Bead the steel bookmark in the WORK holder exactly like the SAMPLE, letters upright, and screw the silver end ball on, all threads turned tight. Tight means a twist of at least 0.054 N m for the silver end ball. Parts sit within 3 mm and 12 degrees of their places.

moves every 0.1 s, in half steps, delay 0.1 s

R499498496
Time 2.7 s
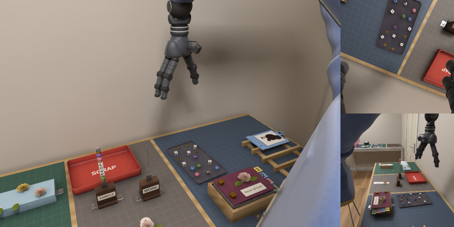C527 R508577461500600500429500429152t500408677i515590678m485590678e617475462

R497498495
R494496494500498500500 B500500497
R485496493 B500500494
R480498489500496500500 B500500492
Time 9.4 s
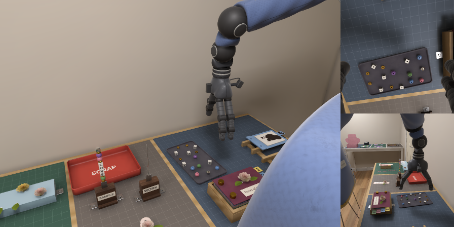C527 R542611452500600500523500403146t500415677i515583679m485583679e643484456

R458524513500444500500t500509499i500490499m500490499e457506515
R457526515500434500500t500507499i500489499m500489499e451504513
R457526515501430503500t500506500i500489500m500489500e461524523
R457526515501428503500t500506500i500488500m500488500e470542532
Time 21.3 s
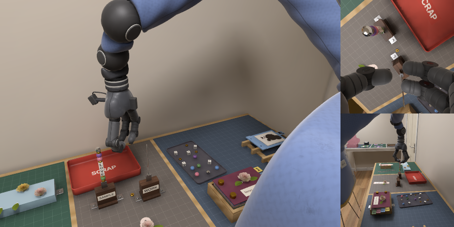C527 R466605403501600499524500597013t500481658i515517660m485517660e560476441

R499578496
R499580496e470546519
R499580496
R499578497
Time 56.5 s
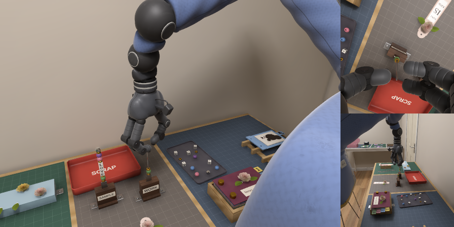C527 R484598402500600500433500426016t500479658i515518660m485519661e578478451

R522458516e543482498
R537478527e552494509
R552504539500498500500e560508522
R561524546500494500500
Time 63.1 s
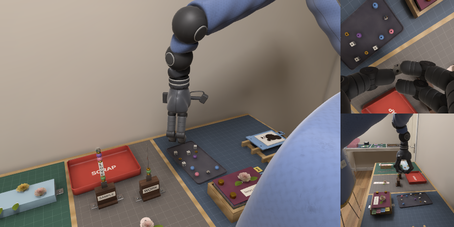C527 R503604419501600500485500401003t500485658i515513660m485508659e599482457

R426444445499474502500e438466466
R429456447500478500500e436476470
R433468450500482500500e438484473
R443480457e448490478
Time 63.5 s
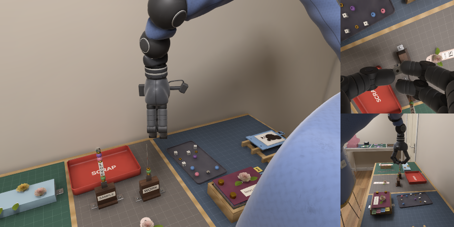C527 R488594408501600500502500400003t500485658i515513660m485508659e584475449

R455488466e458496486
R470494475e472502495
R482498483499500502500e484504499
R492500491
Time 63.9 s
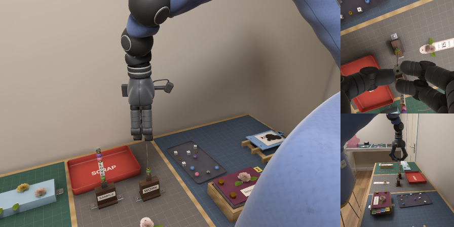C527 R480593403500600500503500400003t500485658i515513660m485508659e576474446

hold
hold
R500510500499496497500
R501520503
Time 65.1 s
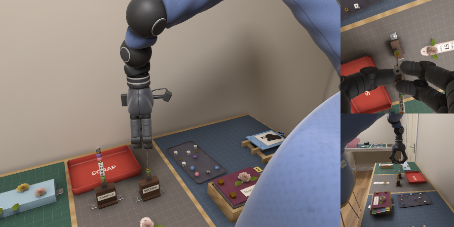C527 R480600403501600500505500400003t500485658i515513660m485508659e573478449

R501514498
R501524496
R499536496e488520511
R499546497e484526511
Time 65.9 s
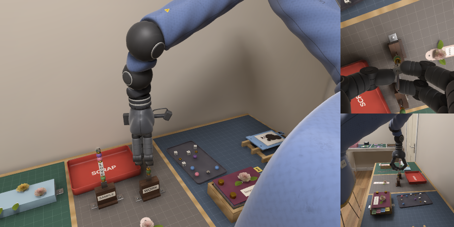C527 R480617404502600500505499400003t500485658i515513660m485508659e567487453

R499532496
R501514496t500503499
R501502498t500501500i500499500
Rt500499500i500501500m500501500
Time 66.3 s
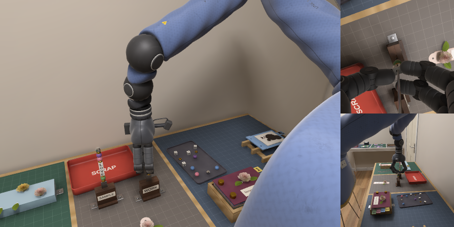C527 R481622403501600500505500400003t500486659i515513660m485508659e565490454

R499498497t500497500i500502500m500503500
Rt500496500i500504500m500504500
Rt500495500i500505500m500507500
Rt500497500m500507501
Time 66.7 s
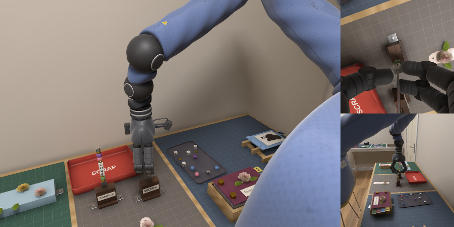C527 R480622403501600500505500400010t500481659i515517660m485512659e565490454

Ri500502500
Rm500503501
hold
hold
Rm500501500
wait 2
R499484497
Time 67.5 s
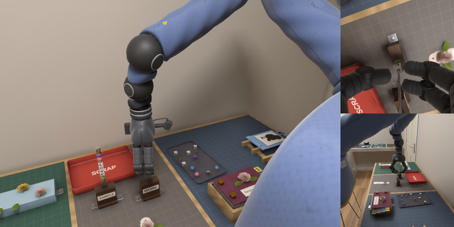C527 R480622403501600500505500400016t500480659i515519660m485518660e565490454

R499466497
R499440497
R499418496e529456482
R499408496e533448477
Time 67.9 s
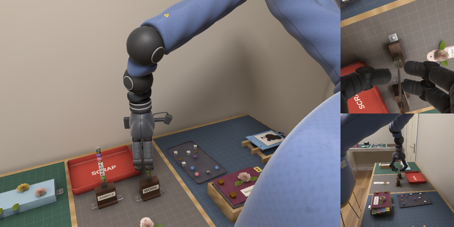C527 R480612403501600500505500400016t500480659i515519660m485518660e570483451

R501412498e533452477
R503426503e533464484
R509442511e535474491
R521464526e541486503
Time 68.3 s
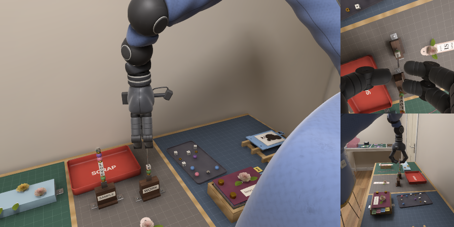C527 R481595404501600500505500400016t500480659i515519660m485518660e578474447

R533482539e549496512
R538502543500502500500e548508520
R540520543e544518525
R539542547500504500500e540530532
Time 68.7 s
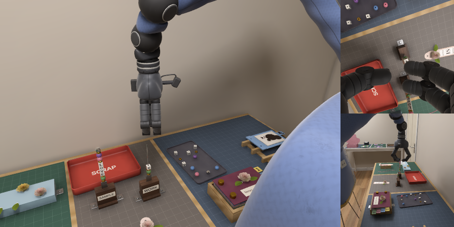C527 R489593413501600499504499400016t500480659i515519660m485518660e588475451

R542560550500506500500
R543572548
R543578548502504501500
R540580545502506501500e528550535
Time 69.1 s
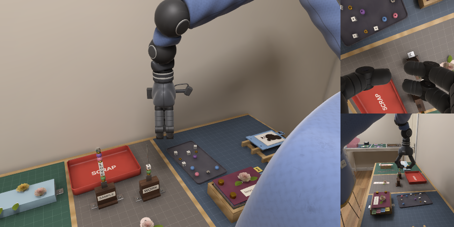C527 R498607424501600499501499400016t500480659i515519660m485518660e596485460

R538580543503506499500
R537582540502506501500
R535582539
R529578533502504501500e518552527
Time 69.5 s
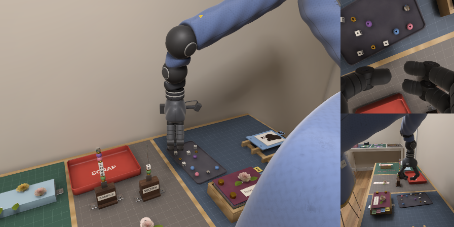C527 R506625434500600499497499400016t500480659i515519660m485518660e602497467

R520572522e505546523
R509558510e498540518
R505546504e497534516
R502532501e496528511
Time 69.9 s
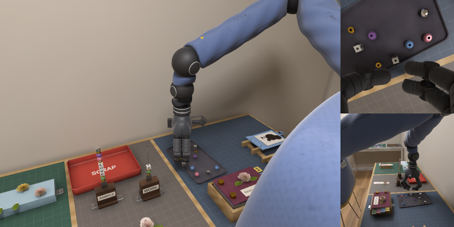C527 R510640439500600500495500400016t500480659i515519660m485518660e601505471

R501518498500502500500e499518508
R499506497
hold
hold
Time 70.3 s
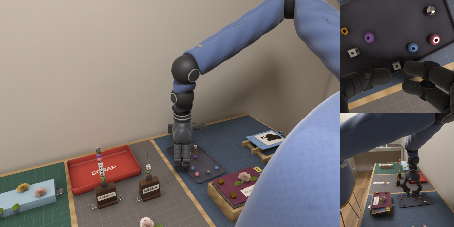C527 R510644439500600500495500400016t500480659i515519660m485518660e601507471

hold
R501502498
R501506498502500501500
R501510498
R499514497
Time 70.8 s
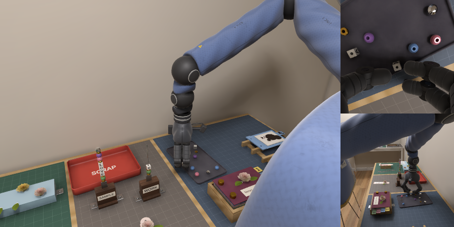C527 R510645439500600500495500400016t500480659i515519660m485518660e600508472

R499512497
R499508497
R501504498
hold
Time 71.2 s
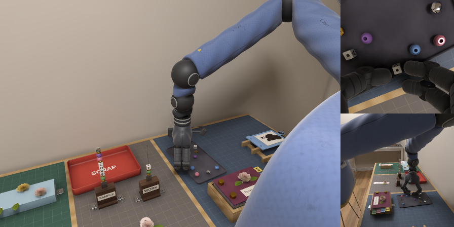C527 R510648439500600500495500400016t500480659i515519660m485518660e600510472

R499498497
Rt500504500i500495500m500496500
Rt500505500m500495500
Rt500505500i500495500
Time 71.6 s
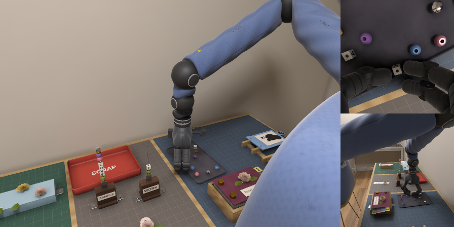C527 R510648439500600500495500400010t500483659i515515660m485516660e600510472

Rt500504500i500494500m500495500
Rt500503500i500495500m500495500
Rt500498500i500500499m500495500
Rm500495500
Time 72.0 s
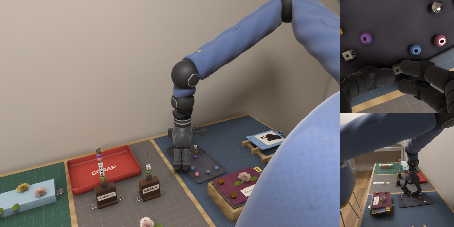C527 R510648439500600500495500400004t500485659i515513661m485510660e600510472

Rt500502498i500497498m500500499
Rt500505498i500495499m500500499
Ri500495499
Ri500495498
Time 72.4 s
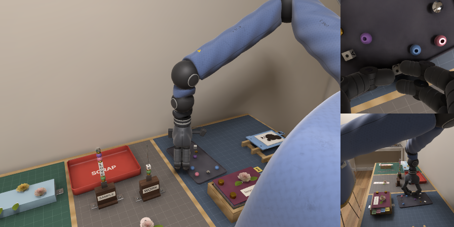C527 R510648439500600500495500400003t500485659i515513661m485509659e600510472

R501492498i500494497
R501484498
R499480497t500504498m500499500
R499480497
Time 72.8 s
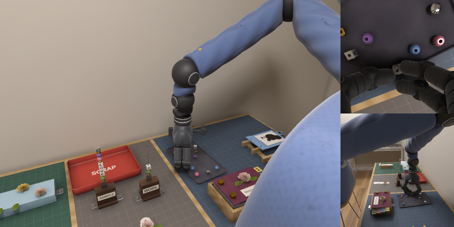C527 R510646439500600500495500400002t500485659i515513661m485509659e600509472

R499480497
R499480497
hold
R499494497
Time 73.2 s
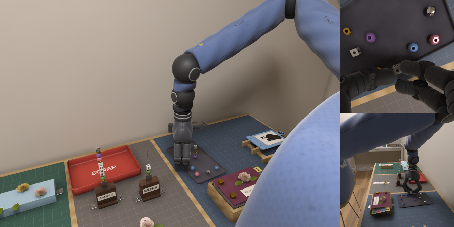C527 R510643439500600500495500400002t500485659i515513661m485508659e602507471

hold
hold
R499486496e504490495
R497468495e506476489
R491446489
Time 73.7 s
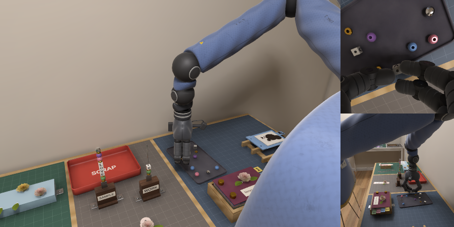C527 R510640439500600500495500400002t500485659i515513661m485508659e602504470

R484430480500498500500
R475420468500494500500
R467418459501492498500e481452475
R463416454499492497500e475446468
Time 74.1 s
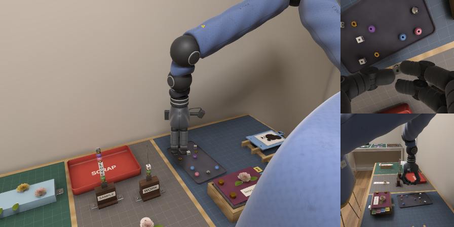C527 R505624433500600501498501400002t500485659i515513661m485508659e600494465

R462416451498492499500e477448467
R463420454500492500500
R462428456500494500500
R462436456498494499500
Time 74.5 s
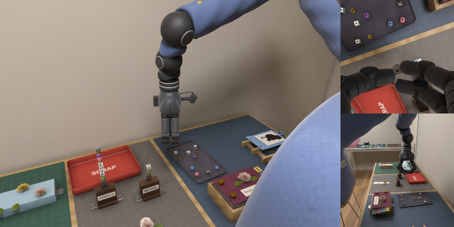C527 R497607424500600501504501400002t500485659i515513661m485508659e595483458

R463444454498494499500
R463452454500494500500e469470473
R461458453500494500500e465472471
R460466450e463482477
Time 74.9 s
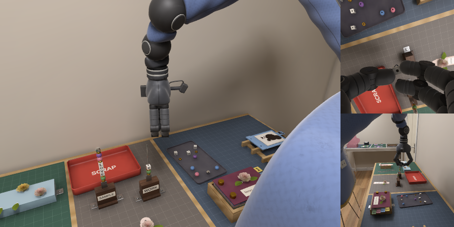C527 R489596414500600500508500400002t500486659i515513661m485508659e587476451

R462476451500496500500e460490482
R466484457e463494485
R470492463e468498489
R478496471e477502494
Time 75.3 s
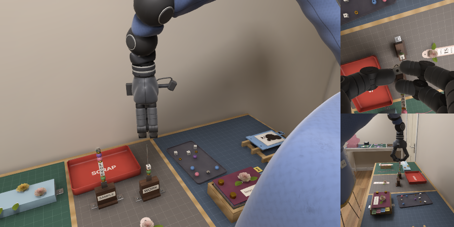C527 R482593405500600500510500400002t500486659i515513661m485508659e578473447

R486498480e485504499
Re495504503
hold
hold
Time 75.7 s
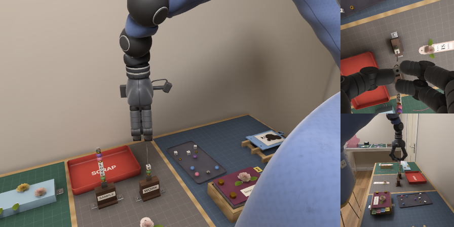C527 R480593403500600500510500400002t500486659i515513661m485508659e576473446

R501510496500498500500t500503499i500493496
R501520496500496500500
R501520498
R501514498
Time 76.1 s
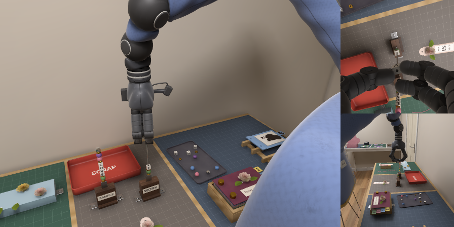C527 R481596403500600500512500401002t500485659i515512661m485508659e575475447

R501512496
R499510496
R499508497
R499506497
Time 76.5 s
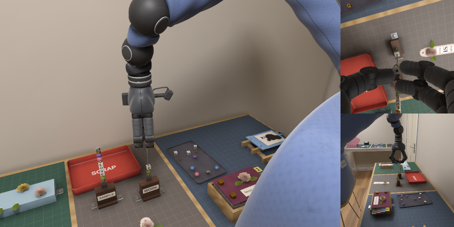C527 R481599403500600500512500401002t500485659i515512661m485508659e575477448

R499506497
R499508497
R499514496
R499522496e490510503
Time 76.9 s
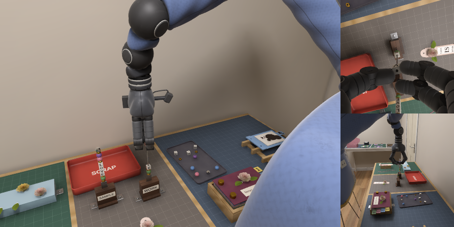C527 R481601403500600500512500401002t500485659i515512661m485508659e574478449

R499532497
R499538497
R501542498
R501542498
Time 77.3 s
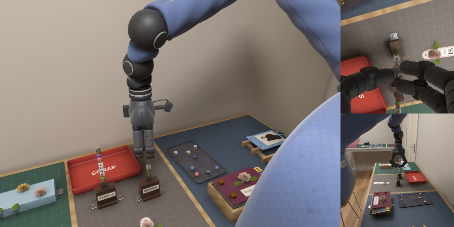C527 R481610403500600500512500401002t500485659i515512661m485508659e571483451

R499540497
R499538497
R499526496
R499514496i500495498
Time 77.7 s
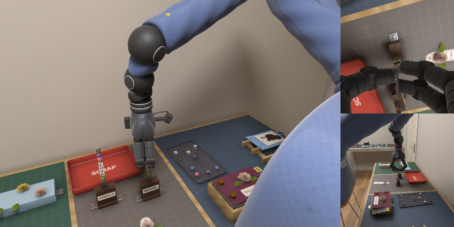C527 R481618403500600500512500401002t500485659i515512661m485508659e567488453

Rt500501500i500498499
Rt500499500i500501500m500501500
Rt500497500i500502500m500503500
Rt500496500i500504500m500504500
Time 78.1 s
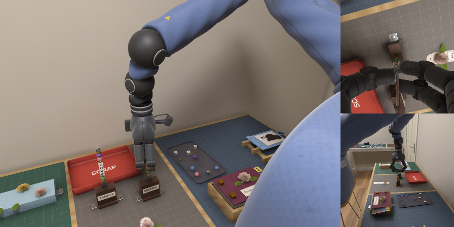C527 R481618403500600500512500401004t500484660i515513661m485509659e567488454

Rt500494500i500506500m500508501
Rt500497499m500508500
Ri500503499m500506500
Rm500503500
